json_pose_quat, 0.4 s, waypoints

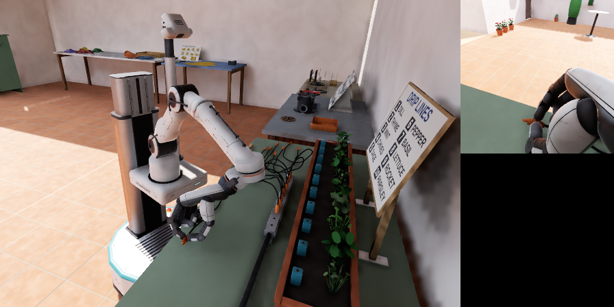R 605 -305 838, 17 -49 -86, -91 -40 5, 0, tips 25 52 155, 27 79 157, 9 62 94, -14 59 83, -30 58 76. Base. Camera 1108 -687 1420, -60 68 -43, 74 67 3
{"arm": {"position": [0.605, -0.305, 0.838], "rotation": [0.167, 0.811, -0.520, 0.209], "gripper": 0.000, "thumb": [0.025, 0.052, 0.155], "index": [0.027, 0.079, 0.157], "middle": [0.009, 0.062, 0.094], "ring": [-0.014, 0.059, 0.083], "little": [-0.030, 0.058, 0.076]}, "base": [0.000, 0.000, 0.000]}

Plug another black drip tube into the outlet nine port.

{"arm": {"position": [0.605, -0.305, 0.841], "rotation": [0.167, 0.811, -0.521, 0.206], "thumb": [0.026, 0.058, 0.152], "index": [0.027, 0.073, 0.155], "middle": [0.009, 0.063, 0.090], "ring": [-0.014, 0.060, 0.080], "little": [-0.030, 0.059, 0.073]}}
